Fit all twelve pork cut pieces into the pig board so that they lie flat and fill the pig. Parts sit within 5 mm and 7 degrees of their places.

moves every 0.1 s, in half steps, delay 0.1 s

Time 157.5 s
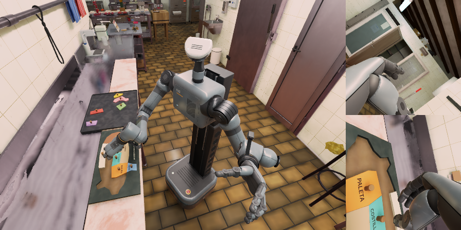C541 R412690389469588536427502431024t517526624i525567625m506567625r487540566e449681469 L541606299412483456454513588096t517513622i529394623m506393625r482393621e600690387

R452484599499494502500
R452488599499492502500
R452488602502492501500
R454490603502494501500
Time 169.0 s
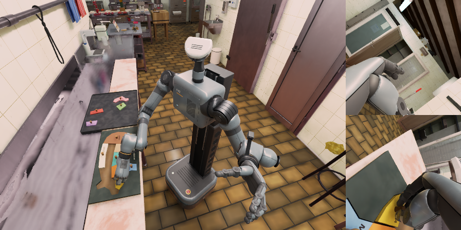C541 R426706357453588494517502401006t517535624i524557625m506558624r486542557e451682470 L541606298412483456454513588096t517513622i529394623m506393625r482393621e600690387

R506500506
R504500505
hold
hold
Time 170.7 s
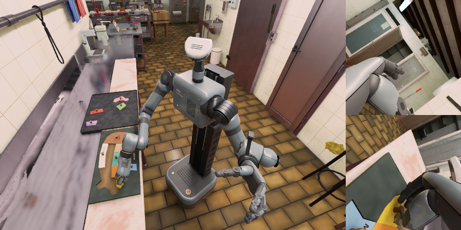C541 R427706358453588494515502401020t516529624i525565625m506565625r487541563e451683470 L541606298412483456454513588096t517513622i529394623m506393625r482393621e600690387

R499472502
R496456507
R493446517
R481450542e490500522
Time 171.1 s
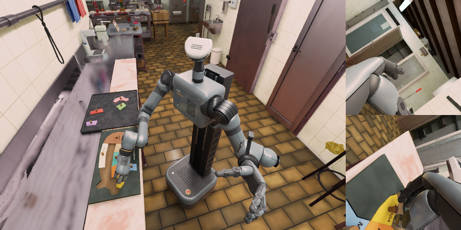C541 R427700359453588494515502401025t516526624i525567625m506568625r487540566e450682470 L541606298412483456454513588096t517513622i529394623m506393625r482393621e600690387

R468464569500502500500e491506550
R459480589e490510572
R454488598
R453496600500502500500
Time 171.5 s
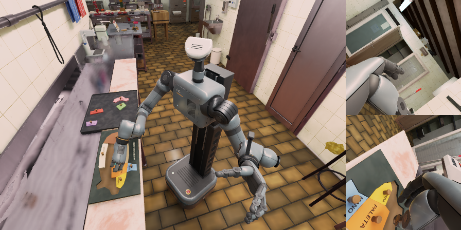C541 R421692372453588494515501401025t516526624i525567625m506568625r487540566e448682479 L541606298412483456454513588096t517513622i529394623m506393625r482393621e600689387

R454500598497502501500
R454502598
R455502601
R455500601500502500500
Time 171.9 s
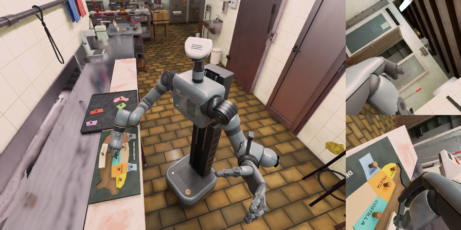C541 R411691393453588493514499401025t516526624i525567625m506568625r487540566e448683499 L541606298412483456454513588096t517513622i529394623m506393625r482393621e600690387

R456500599
R458502600e527488579
R460502601500502500500
R461500602
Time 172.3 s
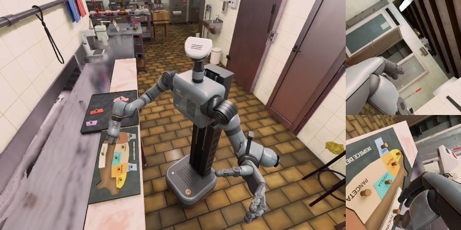C541 R402692415452588493513499401025t516526624i525567625m506568625r487540566e452681518 L541606299412483456454513588096t517513622i529394623m506393625r482393621e600690387

R461500602
R463502603500502500500
R466502602e542484556
R468500603e544488548
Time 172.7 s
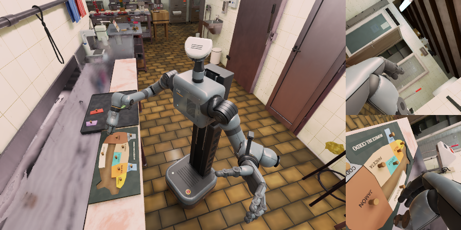C541 R394692437452588492512498401025t516526624i525567625m506568625r487540566e460676533 L541606299412483456454513588096t517513622i529394623m506393625r482393621e600690387

R469500604500502500500
R473500606
R474502607
R477502606500500500500
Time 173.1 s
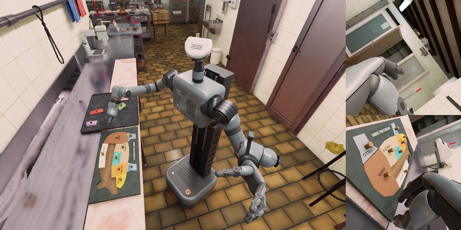C541 R387692459452587492511497401025t516526624i525567625m506568625r487540566e469673543 L541606298412483456454513588096t517513622i529394623m506393625r482393621e600690387

R480500606
R482500607500502500500
R483500608
R485502609500502500500
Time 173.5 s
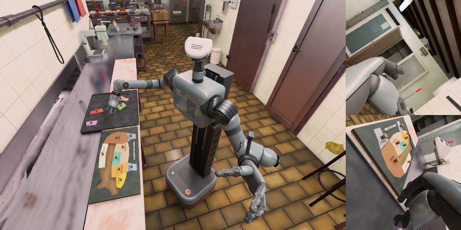C541 R383692482452587491511496401025t516526624i525567625m506568625r487540566e477671549 L541606299412483456454513588096t517513622i529394623m506393625r482393621e600690387

R488502608498502499500
R490502609
R491500610
R494500609500502500500
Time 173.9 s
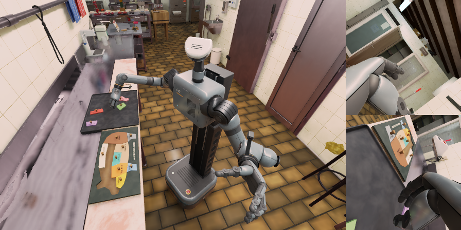C541 R380692506452587490510495401025t516526624i525567625m506568625r487540566e482669551 L541606299412483456454513588096t517513622i529394623m506393625r482393621e600690387

R496500610
R496502610500502500500
R497504608
R497508599500502500500
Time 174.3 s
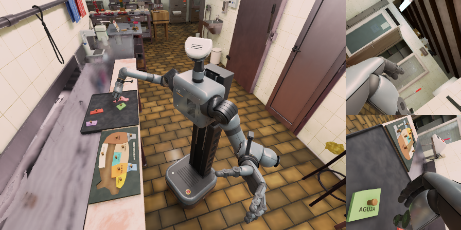C541 R380692529451587490509494401025t516526624i525567625m506568625r487540566e483667553 L541606299412483456454513588096t517513622i529394623m506393625r482393621e600690387

R499512589
R498518570
R499524550500502500500
R501526528
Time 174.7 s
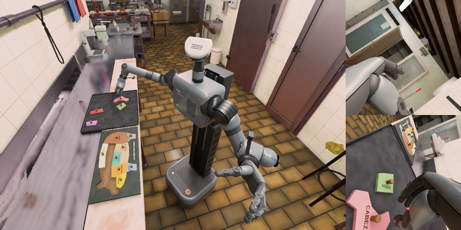C541 R379694548451586490509493401025t516526624i525567625m506568625r487540566e481665554 L541606299412483456454513588096t517513622i529394623m506393625r482393621e600690387

R500522512
R499514502
hold
hold
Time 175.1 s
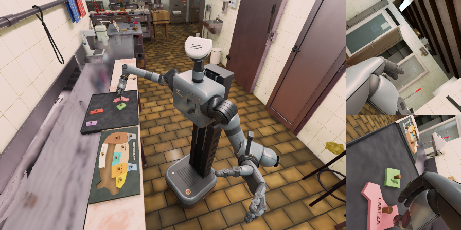C541 R379699552451586490508493401025t516526624i525567625m506568625r487540566e480665553 L541606299412483456454513588096t517513622i529394623m506393625r482393621e600690387

hold
R502510501
R502520501t501501500i500499500m500499500
R500528500
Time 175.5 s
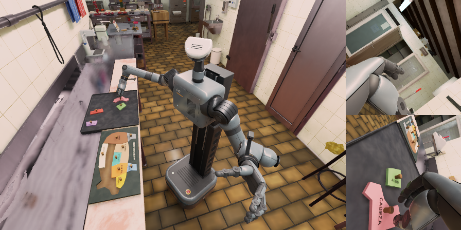C541 R379701552451587490508493401025t516526624i525567625m506568625r487540566e480666553 L541606299412483456454513588096t517513622i529394623m506393625r482393621e600690387

R498530499t500505500i500496500m500497500
R500526500t500506500i499494500m500495500
R500518500t500506500i499493500m500495500
Rt500506500i499493500m500495500
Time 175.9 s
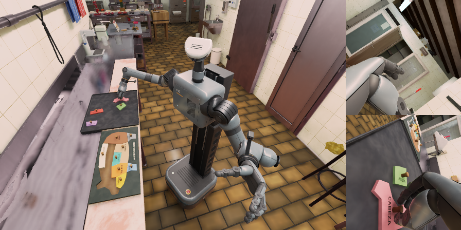C541 R379706552451587490508493401016t517531624i525562625m506564625r487540566e480667552 L541606299412483456454513588096t517513622i529394623m506393625r482393621e600690387

R501502498t500505500i499493500m500495500
Rt500501499i500498499m500495500
Rm500495500
Rt501506498i500495498m500499499
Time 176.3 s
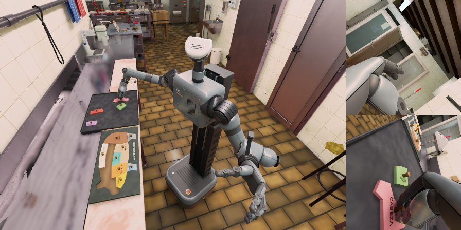C541 R379707552451586490508493401009t516532624i524558625m506558625r487540566e480668552 L541606299412483456454513588096t517513622i529394623m506393625r482393621e600690387

Rt501512497i499492498m500499498r500500498
Rt501513497m500498498r500500497
hold
R500498500i499492498m500496499r500500497
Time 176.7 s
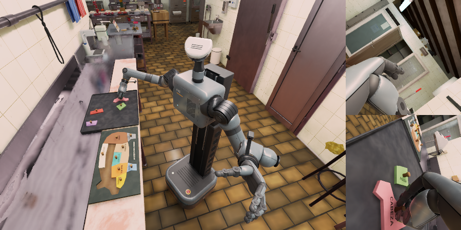C541 R379707552451587490508493401007t516535624i524557625m506559624r487540564e480668552 L541606299412483456454513588096t517513622i529394623m506393625r482393621e600690387

R500486500m500496498r500500497
R500470500t502511497
R501452498m500496498r500500497
R499440493
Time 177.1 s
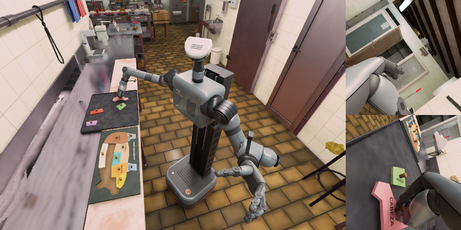C541 R379703552451587490508493401007t516534624i524557626m506558624r487540561e480667552 L541606299412483456454513588096t517513622i529394623m506393625r482393621e600690387

R497440464500502500500r500501497
R494450433500506500500t503512496e513498505
R493468409500508500500t503513496i499492497
R494482396498508499500t502514496i499491497m500495498r500501499
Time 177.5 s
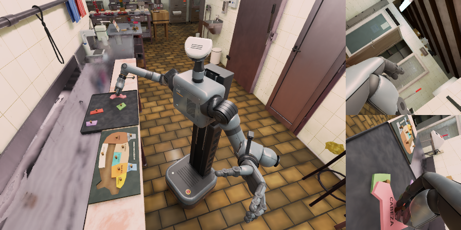C541 R378691543451587492505494400006t516534624i524557626m506558624r487541558e482665554 L541606299412483456454513588096t517513622i529394623m506393625r482393621e600690387

R493492389498508499500
R493498389500508500500r500501499
R497498391499508502500
R500498390499508502500
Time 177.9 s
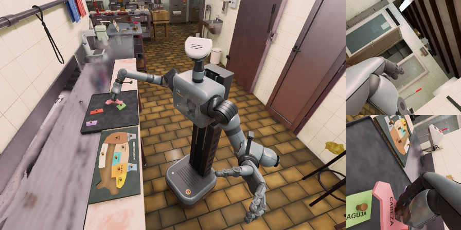C541 R377690519451587495499494400006t516535624i524557626m506558624r486542557e483668552 L541606299412483456454513588096t517513622i529394623m506393625r482393621e600690387

R500498390500508500500
R501500391500508500500
R504500390497508501500
R506500391497508501500
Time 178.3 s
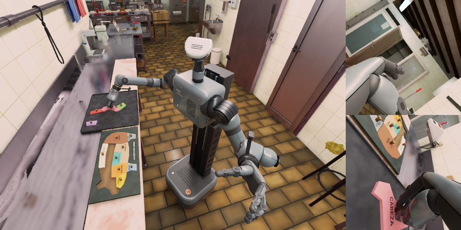C541 R377690496451587499492494400006t516535624i524557626m506558624r486543556e481671550 L541606299412483456454513588096t517513622i529394623m506393625r482393621e600690387

R508498392500506500500
R510498391500506500500
R511498389500508500500
R515500391499508502500
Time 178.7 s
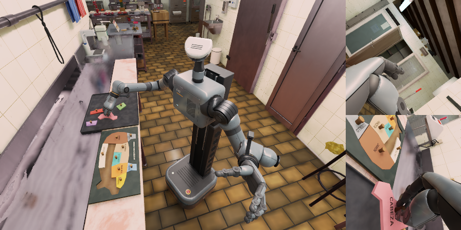C541 R379690472451587501487494401006t516535624i524557626m506558624r486543556e474673545 L541606299412483456454513588096t517513622i529394623m506393625r482393621e600690387

R517500392497508501500
R518500393498508499500
R521498393500506500500
R523498394500506500500
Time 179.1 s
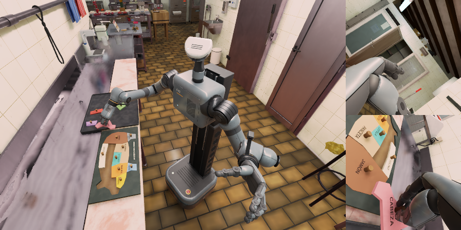C541 R382690449452587504481494402006t516535624i524557626m506558624r486543556e464677536 L541606299412483456454513588096t517513622i529394623m506393625r482393621e600690387

R525498395498508499500
R526500396498508499500
R529500395499508502500
R529498395499508502500e474522412
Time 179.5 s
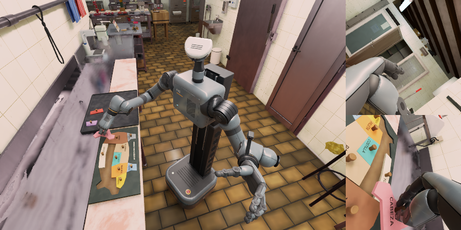C541 R387690426452588507475494403006t516535624i524557626m506558624r486543556e455681521 L541606299412483456454513588096t517513622i529394623m506393625r482393621e600690387

R531498396500506500500e478518408
R532498397498506499500
R533498395498508499500
R533500395500508500500
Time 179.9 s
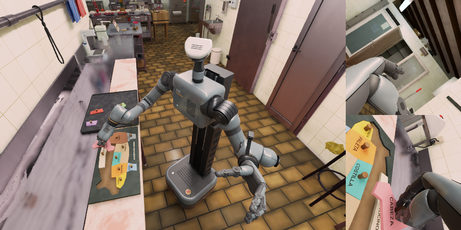C541 R394690404453588510469494405006t516535624i524557626m506558624r486543556e450684502 L541606298412483456454513588096t517513622i529394623m506393625r482393621e600690387

R534500398500508500500
R534500398500508500500
R535498396498508499500
R537498397498510499500
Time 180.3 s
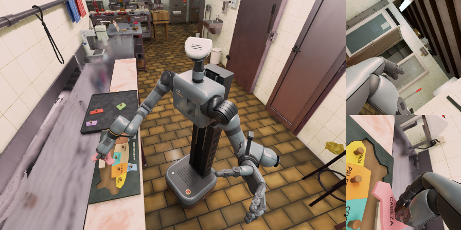C541 R401690382454588513463495407006t516535624i524557626m506558624r486543556e448683481 L541606298412483456454513588096t517513622i529394623m506393625r482393621e600690387

R536502399499510502500
R536508399499508502500e504464415
R533518408498506499500e492454432
R527530423498506499500e488452448
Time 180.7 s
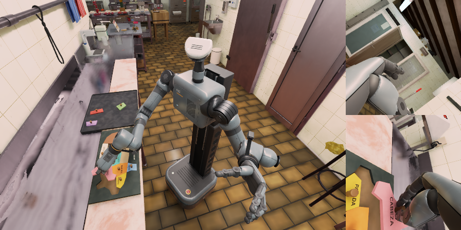C541 R409691360455588517457495410006t516535624i524557626m506558624r486543556e450677461 L541606298412483456454513588096t517513622i529394623m506393625r482393621e600690387

R515542453e489466471
R505546478498502499500e490484492
R500542496t503514496m500496499e494498503
R499530502
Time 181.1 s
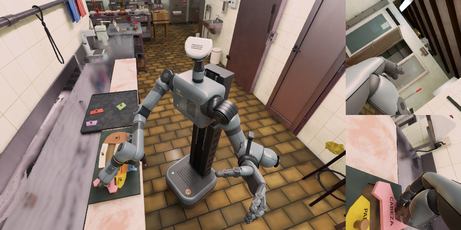C541 R412699351456588518454495411006t516535624i524557626m506558624r486543556e448670453 L541606298412483456454513588096t517513622i529394623m506393625r482393621e600689387

hold
R499504502
hold
hold
R500500500501500498500
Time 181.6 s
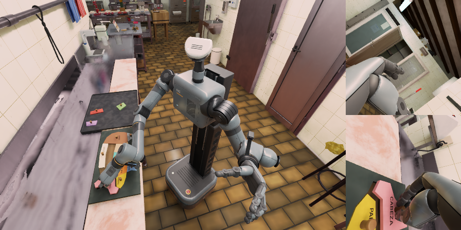C541 R412702351456588517454494411006t517535624i524557626m506558625r486543556e448670454 L541606298412483456454513588096t517513622i529394623m506393625r482393621e600690387

R502504501504498493500e490488497
R502506501507496488500e484478496
R500506500506498490500
R500510500
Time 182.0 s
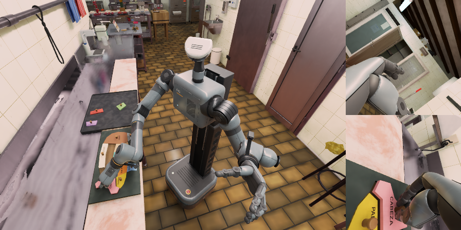C541 R412703351461590520455500411006t517535624i524557626m506558625r486543556e446668453 L541606298412483456454513588096t517513622i529394623m506393625r482393621e600690387

R500510500
R500510500
R500508500
R500508500
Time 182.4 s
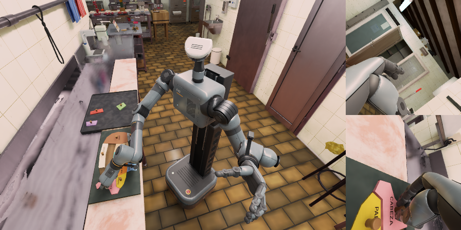C541 R413705351462590520455501411006t517535624i524557626m506558625r486543556e446668453 L541606298412483456454513588096t517513622i529394623m506393625r482393621e600689387

hold
R501502498
hold
R500500500
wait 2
R500500500500502500500t501507498i500495498m500498499
Rt500501500i500499500m500499500
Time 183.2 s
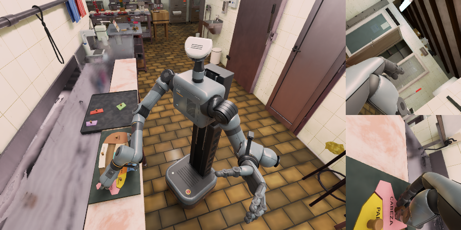C541 R413706351462590520455501411006t517535624i524557626m506558625r486543556e447668453 L541606299412483456454513588096t517513622i529394623m506393625r482393621e600689387

R500500500500502500500t500499500i500501500m500501500
R500500500t500499500i500502500m500502500
R500498500t500498500i500502500m500503500
R500496500t500498500i500503500m500503500
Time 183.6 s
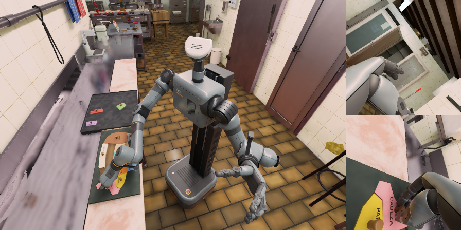C541 R413706351462590521454501411010t516533624i524559626m506559625r486543556e447668452 L541606298412483456454513588096t517513622i529394623m506393625r482393621e600689387

Rt501494499i501509499m500507500r500499504
Rt501496499i501507499m500504500r500498506
Rt500498500i500504499r500498507
Rr500499505
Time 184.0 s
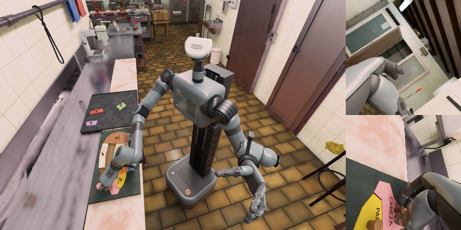C541 R413706351462590521454501411021t517528624i525566625m506565625r487541560e447668452 L541606298412483456454513588096t517513622i529394623m506393625r482393621e600689387

R500496500t500498500i500501500m500502500r500500504
R500486500
R499470502
R499452506500498500500r500500501
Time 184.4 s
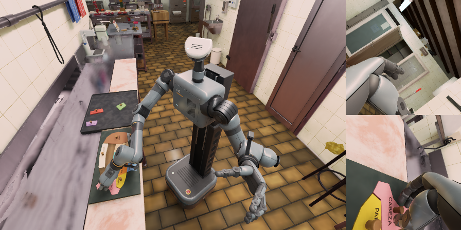C541 R413704350462590521454501411024t517527624i525567625m506567625r487540566e447668452 L541606298412483456454513588096t517513622i529394623m506393625r482393621e600689387

R497442517500496500500
R493440544500492500500e467496543
R491446573500486500500
R486452595500480500500
